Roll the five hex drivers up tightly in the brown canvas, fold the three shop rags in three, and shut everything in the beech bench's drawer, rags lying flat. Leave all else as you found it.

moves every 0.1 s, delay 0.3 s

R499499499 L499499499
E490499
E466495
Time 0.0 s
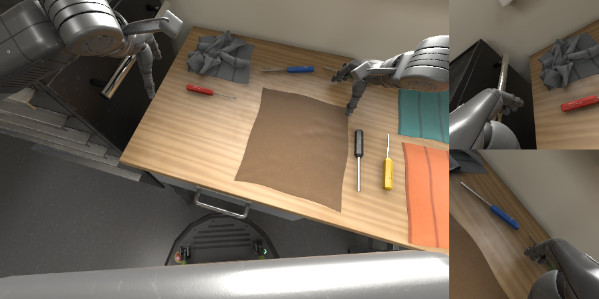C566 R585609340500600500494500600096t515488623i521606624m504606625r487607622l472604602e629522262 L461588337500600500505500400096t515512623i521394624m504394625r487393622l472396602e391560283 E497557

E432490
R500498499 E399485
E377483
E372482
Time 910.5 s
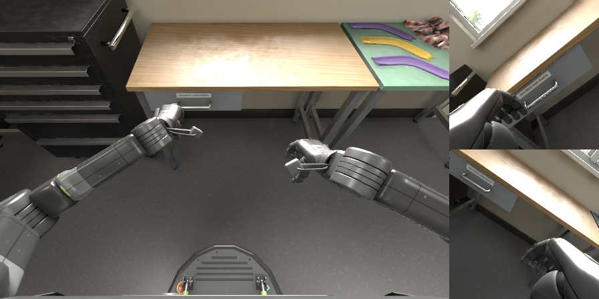C557 R549622314489599505500495600063t515508624i521586625m504586625r487587622l472588609e624592252 L462631356500596528499528404067t515494624i521412625m504412625r488411621l473410609e397601271 E500552

L498498495r500496500l499495498
L499498498t500503500
Li500499500
hold
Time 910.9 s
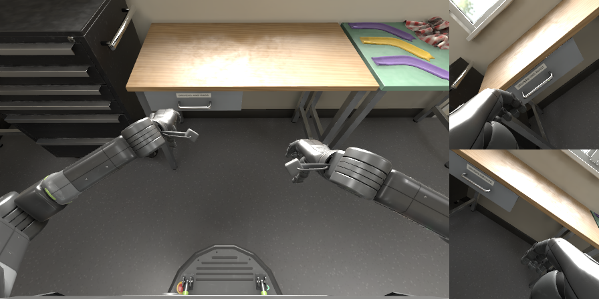C557 R549622314489599505500495600063t515508624i521586625m504586625r487587622l472588609e624592252 L461629349500598521499521402079t515500624i521406625m504406625r488406622l473406607e395600270 E500552

hold
hold
hold
hold
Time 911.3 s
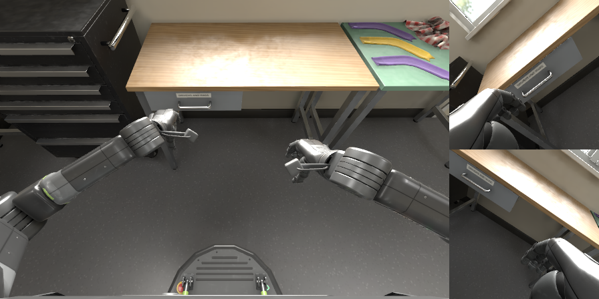C557 R549622314489599505500495600063t515508624i521586625m504586625r487587622l472588609e624592252 L461629349499598521499521402082t515502624i521405625m504404625r488404622l472404606e395600270 E500552

hold
hold
hold
hold
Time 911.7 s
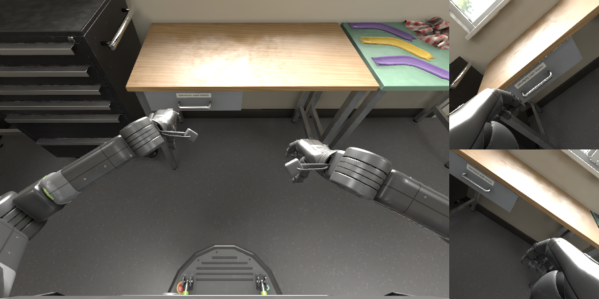C557 R549622314489599505500495600063t515508624i521586625m504586625r487587622l472588609e624592252 L461629349499598521499521402082t515502624i521405625m504404625r488404622l472404606e395600270 E500552

done
